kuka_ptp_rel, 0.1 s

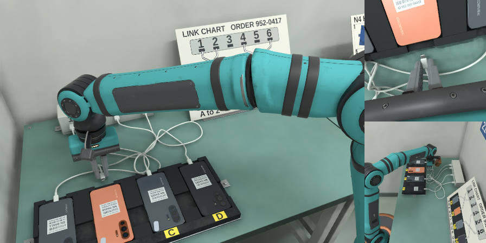R joints -53 15 92 3 75 49, 493 592 853, -6 0 -100, -6 100 0, 11. Camera -71 547 1433, 75 -23 -62, -30 -96 0

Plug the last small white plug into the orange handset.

PTP_REL {A1 -0.46, A2 -0.51, A3 0.84, A4 -0.26, A5 -0.75, A6 3.01}
GRIP(0.0)
